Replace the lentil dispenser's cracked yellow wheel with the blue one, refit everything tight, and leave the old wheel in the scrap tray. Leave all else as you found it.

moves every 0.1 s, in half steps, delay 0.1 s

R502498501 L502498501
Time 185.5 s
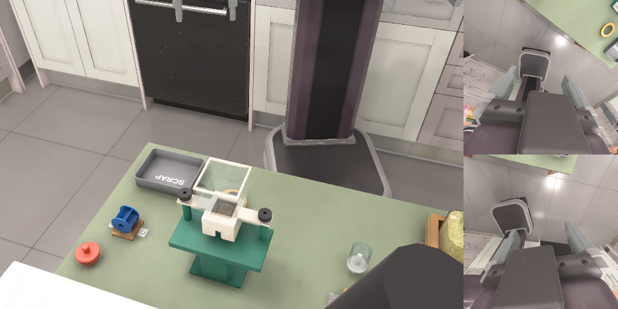C543 R486598453500600500400500497094e515486486 L576576419500600500400500496094e606486471

B503498497
B511493489
B522485479
B532477469
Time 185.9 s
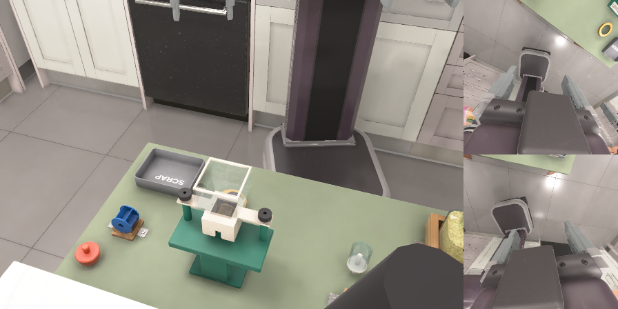C543 R484598453500600499400500499094e513486485 L573576417500600500400500499094e604486469

B540470460
L494502495 B547465453
B551462449
B552461448
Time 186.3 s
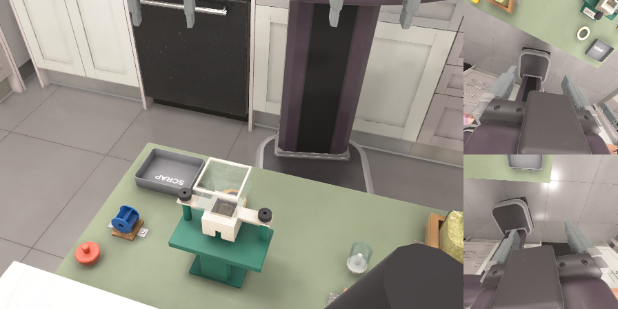C543 R463598447500600500401500511094e498486476 L547576400500600500401500511094e586486451

B551462449
B548465452
B543469457
B535474465
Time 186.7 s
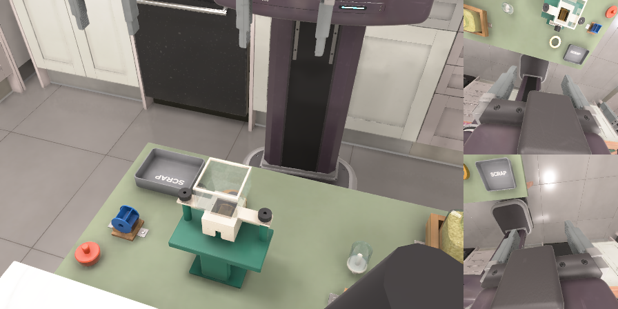C543 R437599443500600500403500525094e476486468 L513577385501600500403500525094e560486429

B526481474
R506496505 B515489485
hold
hold
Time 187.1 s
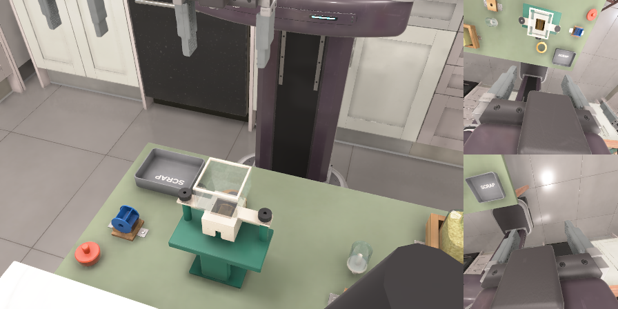C543 R425599443500600500405500532094e464486465 L497577380501600500405501531094e544486420

hold
hold
hold
hold
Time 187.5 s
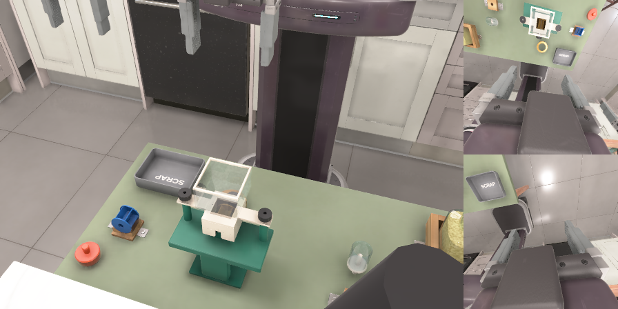C543 R426598444500600500405500531094e463486464 L498576381500600500405500531094e544486419

hold
hold
R517500480500516500460 L510508493501522502460
R531504457499534498460 L514522479501548502460
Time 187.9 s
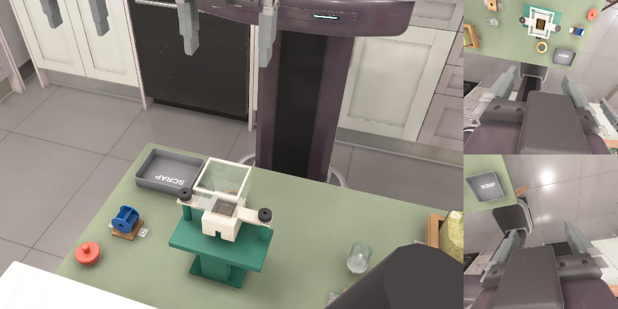C543 R426598443500600500405500533094e463486464 L498576380500600500406500533094e544486419

R544506432499552498460 L523534466501574504460
R554506417499564498469 L527542458500592506466
R560506410499570496500 L531544457498600507500
R560506410499572496500 L531546457497602505500
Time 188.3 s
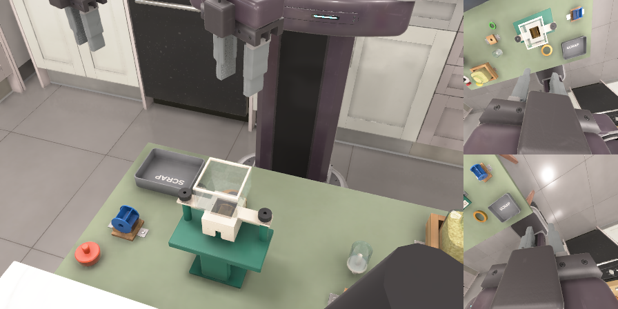C543 R435600428501600500425501566030e465487458 L502584373497600502438497579030e544489414

R560506410499572496500 L531544457495604506500
R560508408500572494500 L530544455496604507500
R562508410500574494500 L531544457494604508500
R562508410501572496500 L531546457494602508500
